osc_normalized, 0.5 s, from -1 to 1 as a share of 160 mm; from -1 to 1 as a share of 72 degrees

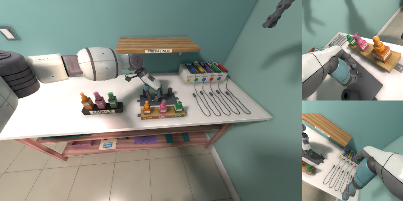R 556 -464 463, 0 0 -100, 100 0 0, 119, tips 21 -14 152, 30 130 154, 6 130 155. L 728 -69 47, 6 -2 -100, 35 94 0, 24, tips 21 -36 153, 33 -80 155, 9 -80 155. Base. Head -5 45. Camera 228 -8 518, 70 -7 -71, -10 -100 0

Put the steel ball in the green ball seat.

[0.000, 0.000, 0.000, 0.000, 0.000, 0.000, -1.00, 0.000, 0.000, 0.000, 0.000, 0.000, 0.000, 0.000, 0.000, 0.000, 0.000, 0.001, -0.110, 0.000, 0.000, 0.000, 0.71, 0.003, -0.039, -0.005, 0.000, 0.026, -0.003, 0.000, 0.020, 0.000, 0.000, 0.000, 0.000, 0.000, 0.000]
